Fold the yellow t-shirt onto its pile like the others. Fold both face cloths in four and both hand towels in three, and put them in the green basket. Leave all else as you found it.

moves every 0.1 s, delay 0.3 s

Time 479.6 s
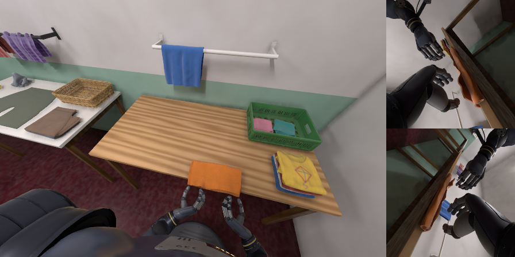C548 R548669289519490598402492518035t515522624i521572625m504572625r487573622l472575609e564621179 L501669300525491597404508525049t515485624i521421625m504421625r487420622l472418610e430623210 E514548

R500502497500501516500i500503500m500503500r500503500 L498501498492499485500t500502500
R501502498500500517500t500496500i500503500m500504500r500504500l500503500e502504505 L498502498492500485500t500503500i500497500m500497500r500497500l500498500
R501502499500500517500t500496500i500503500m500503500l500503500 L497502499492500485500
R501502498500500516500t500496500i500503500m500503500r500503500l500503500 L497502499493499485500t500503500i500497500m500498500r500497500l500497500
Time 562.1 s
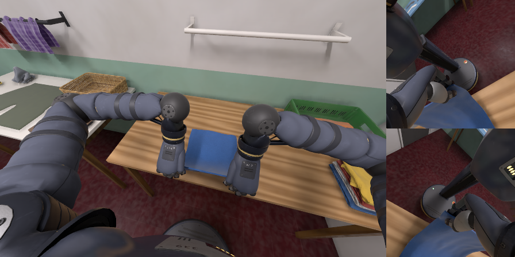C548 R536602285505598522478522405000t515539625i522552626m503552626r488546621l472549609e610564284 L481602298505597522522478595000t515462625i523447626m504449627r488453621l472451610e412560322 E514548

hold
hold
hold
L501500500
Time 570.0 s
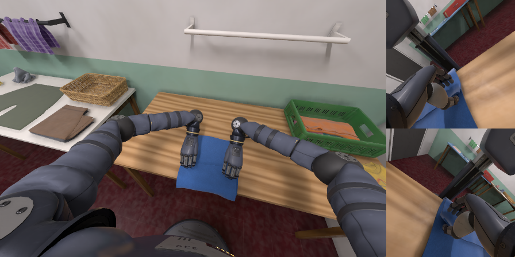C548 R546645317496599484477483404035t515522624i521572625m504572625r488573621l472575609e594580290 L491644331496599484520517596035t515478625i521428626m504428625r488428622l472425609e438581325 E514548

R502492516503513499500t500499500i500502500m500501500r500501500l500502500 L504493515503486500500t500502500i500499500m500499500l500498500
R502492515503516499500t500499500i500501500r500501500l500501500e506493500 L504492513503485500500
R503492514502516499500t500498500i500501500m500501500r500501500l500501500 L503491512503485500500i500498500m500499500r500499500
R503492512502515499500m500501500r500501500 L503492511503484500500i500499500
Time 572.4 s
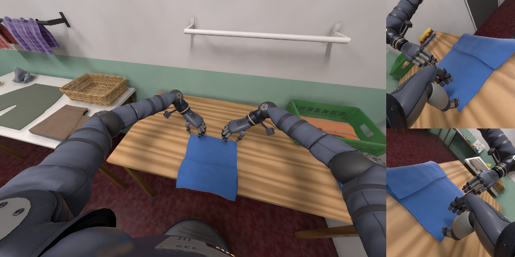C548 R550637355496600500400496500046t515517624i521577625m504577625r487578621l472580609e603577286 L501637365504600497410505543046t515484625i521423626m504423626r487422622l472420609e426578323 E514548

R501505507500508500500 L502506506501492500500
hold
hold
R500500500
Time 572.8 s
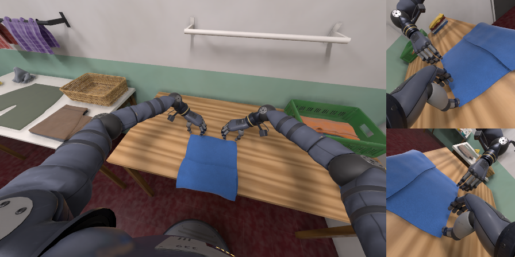C548 R551640360496600501402495520046t515517624i521577625m504577625r487578621l472580609e603579286 L502641370505600499403505524046t515484625i521423626m504423626r487422622l472420609e425580323 E514548

hold
L500500500
R500502499e501497501 L500502500
R501505499t500501500i500499500r500499500l500499500 L501504500
R502508500m500499500 L502507501
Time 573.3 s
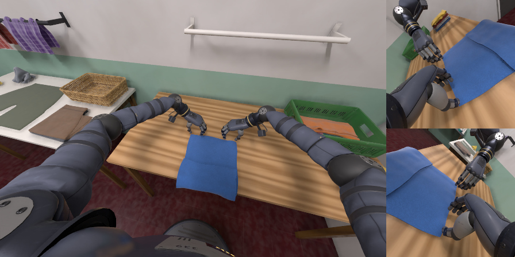C548 R551641361496600501403495522046t515517624i521577625m504577625r487578621l472580609e602579286 L502641370505600499403505522046t515484625i521423626m504423626r487422622l472420609e425580323 E514548

R502510500r500498500l500498500 L502509501500500501500
R503511500500500499500t501505500i500497500m500498500 L502510501
R503510500t501500500i500499500m501500500 L502510501
R502507500t500504500i500497500m500499500 L502508500
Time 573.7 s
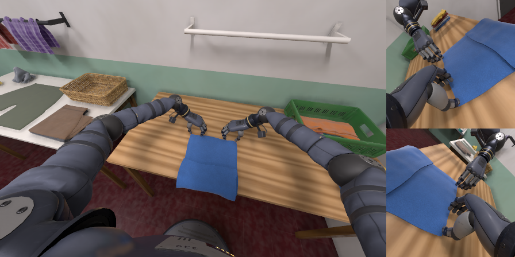C548 R551643361496600501403495522044t515517624i521577625m504577625r487577621l472579609e602579286 L503643371505600499403505522046t515484625i521423626m504423626r487422622l472420609e427581323 E514548

R501505500t500499500i500501500 L501505500e502499501
hold
Ri500501500
hold
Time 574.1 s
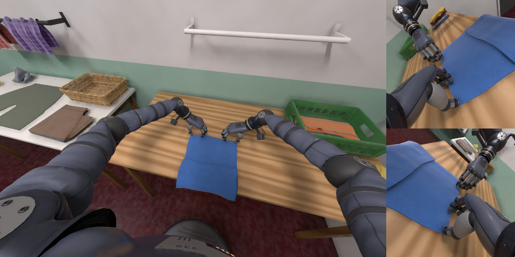C548 R552647361496600501403496522040t515520624i521574625m504576625r487576622l472578609e601581286 L504647371504600499403504522046t515484625i521423626m504423626r487422622l472420609e429582323 E514548

L500500500
R501500500 L500501500
R501504500 L500504500
R500507500 L500507500
R499506500 L501507499
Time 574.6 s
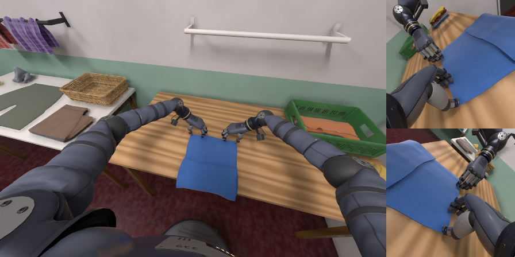C548 R552648361497600501403496522041t515519624i521575626m504575625r487576622l472578609e601581286 L504647371504600499403504522046t515484625i521423626m504423626r487422622l472420609e429582323 E514548

R500505500 L500507499
Lt500499500
Rr500497500l500497500 L500506500i500501500r500503500l500503500
R499505501t501506500i500496500m500498500r500494500l500494500 Lt501493499i500504499m500502499r500506500l500506500
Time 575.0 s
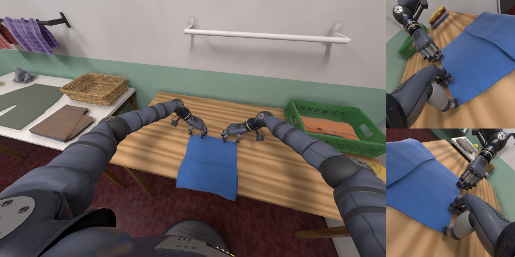C548 R552649362497600501403496522042t515518624i521575625m504575625r487576622l472578609e600582287 L504649372504600499403504522047t515485625i521423626m504423625r487422622l472420609e430583323 E514548

R498505501t501512498i500493499m500497499 L501506500t501486498i500507499m500504499
Rt501517497i500491498m500496499r500496500 L502505500t501482497i500508499m500505499
R499505500t501515497i500492498m500495499r500497500l500497500 L503505499t501485497i500507499r500502500l500502500
R499504500i500494499r500497500l500497500 Lt501490498i500507499m500505500r500504500l500504500
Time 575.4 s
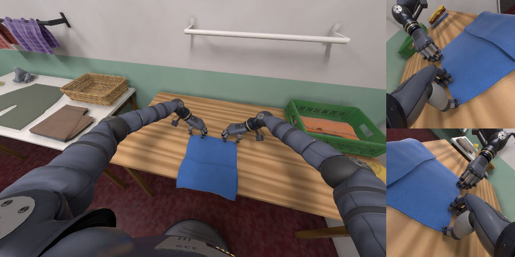C548 R552649362497600501403497522036t515522624i521572625m504574625r487571621l472573609e600582287 L504649372503600499403503522041t515481624i521426625m504424625r487427622l472425609e430582323 E514548

R499504500t500505499i500494499m500496499r500497500l500496500 L501504500t501494499i500507499m500505500r500504500l500505500
Rt500503500i500494500m500496500r500497500l500497500 L501505500t500495500r500504500l500504500
R500504500t500503500m500496500r500497500l500497500 L500505500t500496500i500506499m500504500r500503500l500503500
R500504500t500503500i500495499m500496500r500497500l500497500 L500505500t500496499i500506499m500504500r500504500l500503500
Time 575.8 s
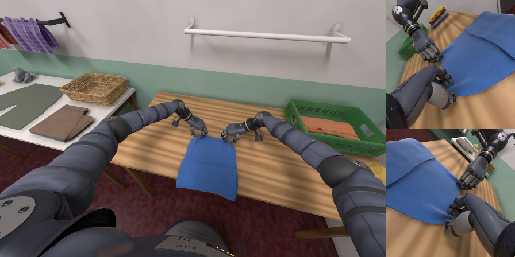C548 R551649362496600501403496522017t516536621i521566624m504569624r487567621l472569609e599582287 L505649371504600499403504522020t516466621i521432624m504430624r487431622l472429610e431583323 E514548

R500505500t500504500i500494499m500496500r500496500l501496500 L500506500t500496499i500506499m500504500r500504500l500504500
R500505500t500504499i500494499m500496500 L500506500i500506499m500504500
R500505500t500504499i500494499m500496500r500497500l500497500 Lr500502500l500503500
R500506500t500504499i500494499m500496500r500497500 L499506500t500497500i500505500m500503500r500502500
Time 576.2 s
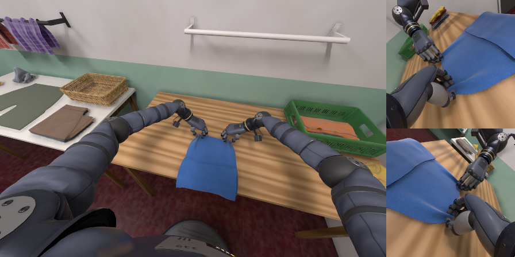C548 R550650362496600502403496522010t516539621i521563624m504566624r487563622l472565609e599583287 L506649371505600499403505522012t516462621i521436624m504434624r487436622l472434610e432583323 E514548

R500506500t500504499l500498500 L500506500
Ri499494499m500497500r500498500l500498500 L500506500t500496499i500505499m501503500r500502500l500502500
R501506500t500505499m500497500r500498500l500498500 L500506500t500494499i500505499m501503500r500502500l500502500
R500506500m500496499l500498500 L500506500t500494498i500505499m500503500r500502500l500502500
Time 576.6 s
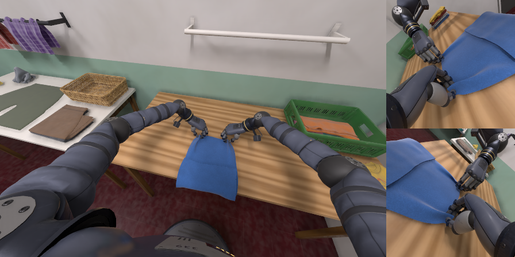C548 R549650362496600502403496522006t516541621i521560624m504562624r488559622l472562609e599583287 L507649371505600499403505522009t516461622i521438624m504436624r487439622l472436610e432583323 E514548

R500506501t501506498i500494498r500498500l500498500 L501506500i500505499m500503500r500502500l500502500
R500505501t501507498m501496499l500498500 L501506500t500493498i500506499m500504500r500502500
R500505501 L501506500l500502500
Rr500499500
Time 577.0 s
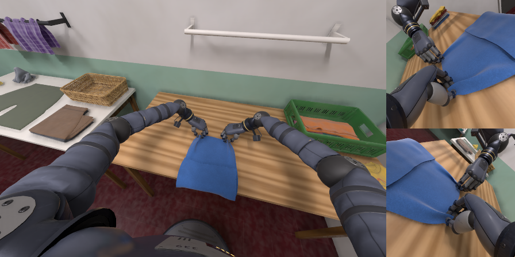C548 R549649362496600502403496522004t516541622i520559624m504561624r488557622l472559609e598583288 L508649371505600499403505522007t516462622i521440624m504438624r488441622l472439610e432583324 E514548

L500506500t501491497i499506498m500503499r500502500l500502500
R500506500i500494498 Lm500504499
hold
Lt501490497
Rl500499500
R500505500500500500500 L500505500
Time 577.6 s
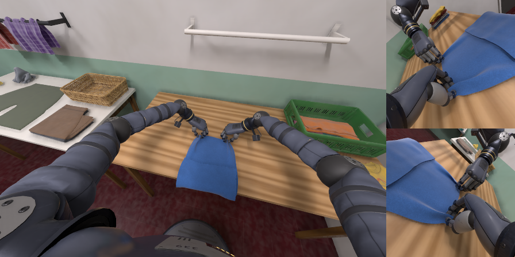C548 R549649362496600502403496522003t516541622i521558624m504560624r488556622l472558609e598583288 L508649371504600499403505522006t516462623i520441624m504441624r488444622l472442610e432583324 E514548

R500500499501500499500 L500501500502500500500r500501500l500501500
R501494498503500499500 L500495499505500500500i500506498
R501486496507500498500 L499486497507500499500
R500478493509500497500t500507497m500497499 L499478495509500498500i500506499
R499476490509500497500r500499500 L499476493510500498500t500491497
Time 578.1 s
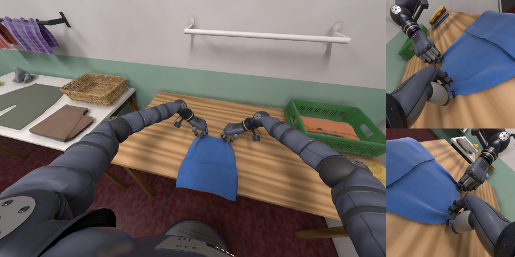C548 R549648361497600504403496522003t516541622i521558624m505560625r488556622l472557609e601582285 L508648370504600503403504522003t516460622i520442624m504441624r488445622l472443610e430583322 E514548

R499478489509500498500 L499478491510500498500m500503500
R499479489510500498500e521487485 L498480491510500498500i500506498m500503499r500501500l500501500
R498480488511500498500e520486485 L497480489510500497500t501490497m500504499
R496481485511500497500 L496480486511500497500i500507498r500502500l500502500
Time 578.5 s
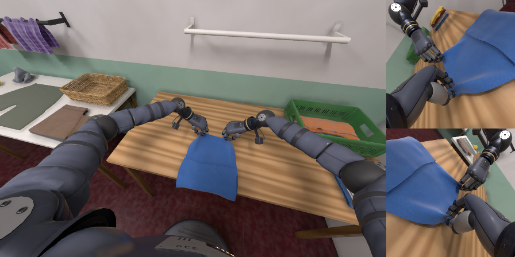C548 R549639358501598518402497522003t516541622i521558624m504559624r488555622l472557609e610578280 L508638368507598517403503523003t516460623i521443625m504441624r488445622l472443610e420579321 E514548

R496481483511500497500 L496481482511500497500e476487493
R495483481511500497500 L495483480511500497500t500489496
R495485480511500497500 L495485480511500497500m500504499r500501500
R495488479511500498500 L495488480511500497500
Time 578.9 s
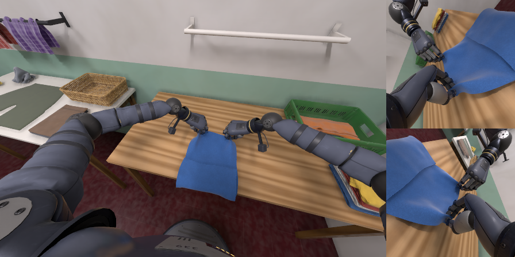C548 R548630353505593535402497521003t516541622i521558624m504559624r488555622l472557609e619572273 L506630362511594534403503523002t516460623i521443625m504442625r488447622l472445610e409574318 E514548

R495491479511500498500 L495491479511500498500l500501500
R495493478510500497500 L495493477510500498500t500488496i499508498
R494494478510499497500 L494494477510501498500
R494495477510499497500 L494494477510501497500r500501500
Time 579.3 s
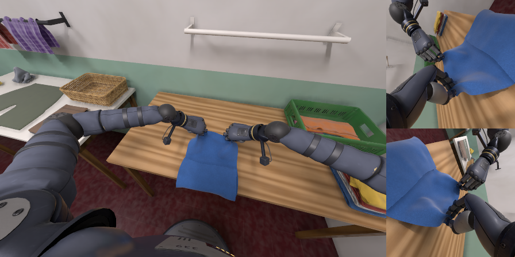C548 R546624344508586551402497521003t516541622i521558624m504559624r488555622l472557609e625571265 L504623354514586550403502523002t516460623i521443625m504443625r488448622l472445610e400572313 E514548

R494496475510500498500 L494495476510500497500t501487496i500509497m500505499l500501500
R494497475510500498500 L494497475510500498500t501487495r500501500
R494498475511500497500 L494498475511500498500m501505498r500501500
R494500476511500497500 L494500476511500497500t501486495m501505498r500501500l501501500
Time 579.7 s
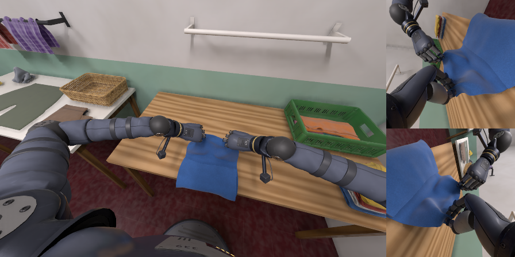C548 R543621334511577563402497520003t516541622i521558624m504559624r488555622l472557609e628575257 L502620343518576562403503524002t516460624i521443626m504443625r488448622l472446610e393575306 E514548

R494502477511500497500 L494502476511500497500r500501500
R495505477511500497500 L494505477511500498500
R494508476511500497500 L494508476511500498500i499510497
R494510476511500497500 L494510476512500497500t500486495l500501500
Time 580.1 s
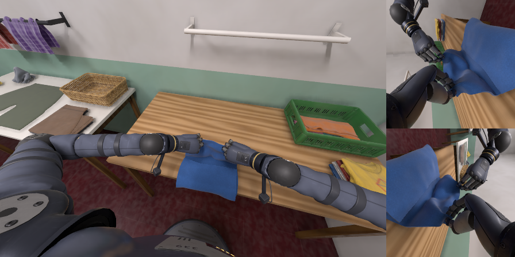C548 R541620323513564575402498520003t516541622i521558624m504559624r488555622l472557609e629582248 L500620333520564574403502525001t516460624i521443626m504444626r488449622l473447610e388581298 E514548

R495512477512500497500 L494511477512500497500r500501500
R495513478512500497500 L495512479512500497500
R495513479512500497500e493516475 L495513479512500497500t500485494m500506497e495515473
R495513481512500497500 L495513481512500497500
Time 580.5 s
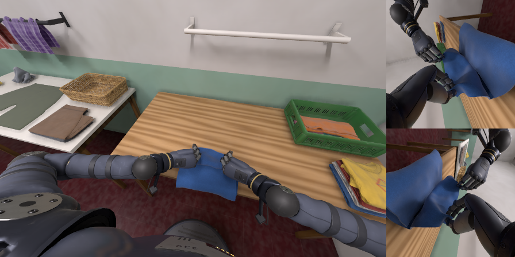C548 R539623313516550585402498519003t516541622i521558624m504559624r488555622l472557609e627591236 L497623323522550584403502525001t516461624i521444626m504444626r488450622l473448610e384589286 E514548

R495514483512500497500 L496514482513500497500
R496515483513500496500 L496515483513499497500m500505498
R496516484513500496500 L496516484513499497500
R496517485513500497500 L496517485513500497500
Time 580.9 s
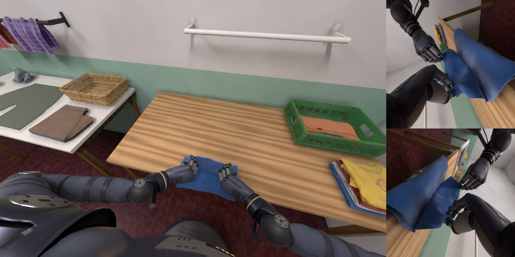C548 R537629305517533593402498519003t516541622i521558624m504559625r488555622l472557609e624598224 L495629314524533591403501525001t516461624i521444626m504444625r488451622l473448610e382596274 E514548

R497518487513500497500 L497518487513500498500
R497514490510500497500 L498514490511500498500
R498509493507500498500 L499509493507501498500
hold
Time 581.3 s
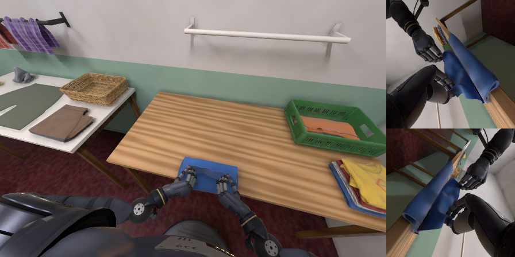C548 R535636298519514597402499519003t516541622i521558624m504559625r488555622l472557609e620604215 L494636308524514596403500525001t516460624i521444626m504444626r488451622l473448610e383601263 E514548

R500501500 L500501499501500500500
L500500500
hold
hold
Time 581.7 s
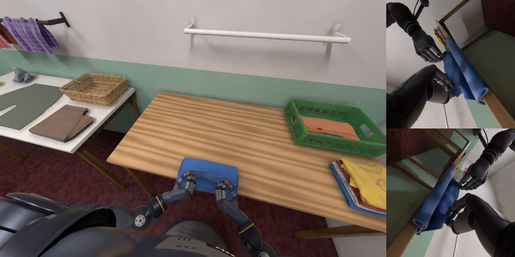C548 R535638296519508598402500519003t516541622i521558624m504559625r488555622l472557609e618605214 L493638306525507596403501525001t516460624i521444626m504444626r488451622l473448610e384603262 E514548

hold
hold
hold
hold
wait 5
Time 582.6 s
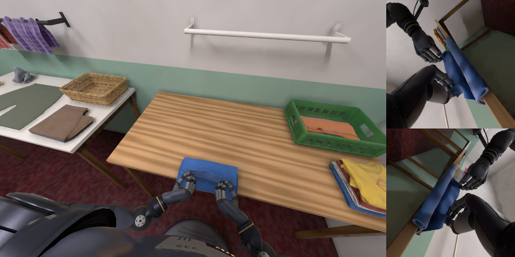C548 R535638296519508598402500519003t516541622i521558624m504559625r488555622l472557609e618605214 L493638306525507597403500525001t516460624i521444626m504444626r488451622l473448610e384603262 E514548

hold
hold
hold
hold
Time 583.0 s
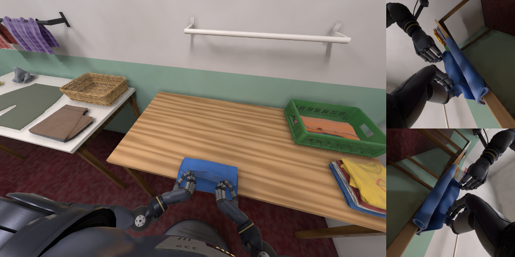C548 R535638296519508598402500519003t516541622i521558624m504559625r488555622l472557609e618605214 L493638306525507597403500525001t516460624i521444626m504444626r488451622l473448610e384603262 E514548

hold
hold
hold
hold
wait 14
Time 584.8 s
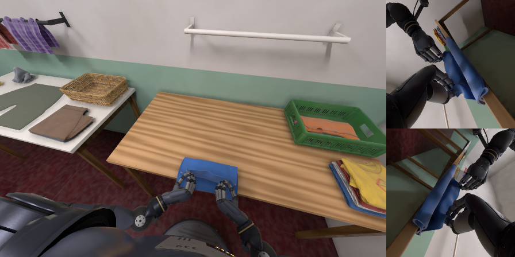C548 R535638296519508598402500519003t516541622i521558624m504559625r488555622l472557609e618605214 L493638306525507597403500525001t516460624i521444626m504444626r488451622l473448610e384603262 E514548

hold
R500501498502500499500 L499502498502500500500
R499503495504500499500 L499503496503500500500
R498506493505500499500 L498505493505500499500
R498507491506500499500 L498507491506500498500
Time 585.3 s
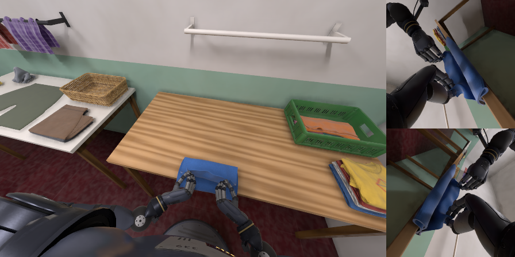C548 R535638296519507598402500519003t516541622i521558624m504559625r488555622l472557609e618605214 L493638306525507597403500525001t516460624i521444626m504444626r488451622l473448610e384603261 E514548

R499508491506500498500 L498509491506500498500
R499508492506500498500 L498509492506500499500
R498509493505500499500 L498509493505500499500
R498509493504500499500 L498509493504500499500
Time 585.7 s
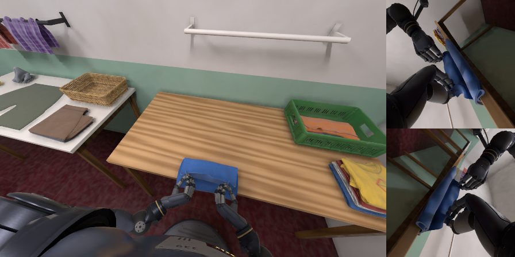C548 R534640293519499598402500519003t516541622i521558624m504559625r488555622l472557609e617607213 L493640303525499597403500525001t516460624i521444626m504444626r488451622l473448610e385604260 E514548

R499508494503500499500 L499507495504500499500
R499505496502500500500 L499505497
R499503499501500500500 L500502499
hold
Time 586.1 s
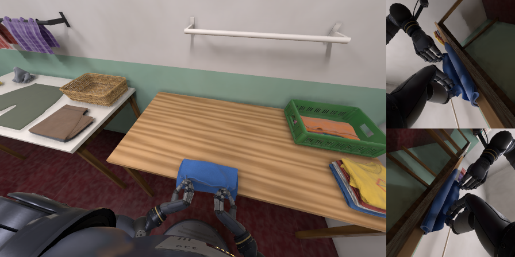C548 R534644290519491598402501519003t516541622i521558624m504559625r488555622l472557609e615609212 L492644299525491596403499525001t516460624i521444626m504444626r488451622l473448610e387607259 E514548

L500500500
hold
hold
hold
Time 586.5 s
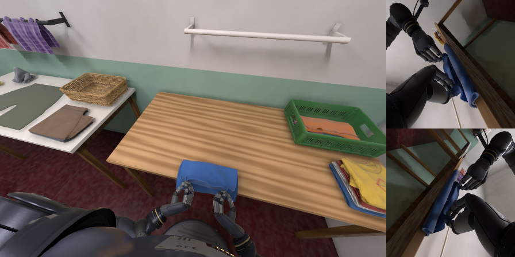C548 R533645289519490598402500519003t516541622i521558624m504559625r488555622l472557609e614610213 L492645299525490596403499525001t516460624i521444626m504444626r488451622l473448610e387607259 E514548

hold
hold
hold
hold
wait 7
